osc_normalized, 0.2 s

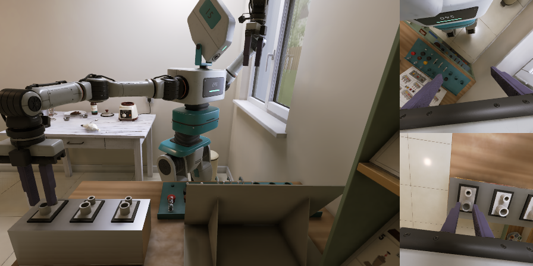R 134 -799 174, 0 0 -100, 77 64 0, 32. L 320 40 546, 0 0 -100, 0 100 0, 128. Base. Camera 720 -933 539, -54 78 -33, 81 59 5

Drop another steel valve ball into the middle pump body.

[0.022, 0.099, 0.075, 0.004, 0.005, 0.000, 0.50, 0.000, 0.000, 0.000, 0.000, 0.000, 0.000, -1.00, 0.000, 0.000, 0.000]
